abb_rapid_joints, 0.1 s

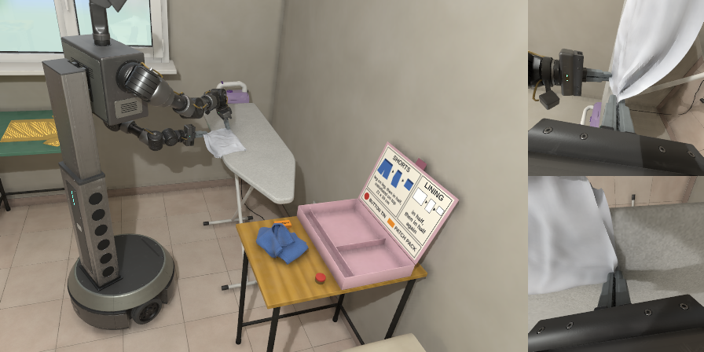R joints 51 -14 -27 38 3 -77 45, 709 -36 100, 29 -9 -95, 31 95 0, 2. L joints 15 1 -68 74 53 -12 108, 564 -8 86, 98 -17 -11, -11 2 -99, 2. Torso joints 854. Base. Camera -648 -1544 1049, 64 56 -53, 70 -71 9
T_ROB_R: MoveAbsJ [51.0,-14.5,-27.1,37.7,2.6,-76.6,44.6], vmax, fine, tool0;
T_ROB_R: g_MoveTo 2.3;
T_ROB_L: MoveAbsJ [15.2,1.4,-67.8,74.0,53.1,-11.6,107.8], vmax, fine, tool0;
T_ROB_L: g_MoveTo 2.3;
Set_torso [853.6];
Set_base [0.0,0.0,0.0];

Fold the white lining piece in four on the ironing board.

T_ROB_R: MoveAbsJ [51.0,-14.4,-27.1,37.8,2.6,-76.7,44.6], vmax, fine, tool0;
T_ROB_R: g_MoveTo 5.3;
T_ROB_L: MoveAbsJ [15.0,1.6,-67.8,74.5,53.2,-11.8,107.6], vmax, fine, tool0;
T_ROB_L: g_MoveTo 0.0;
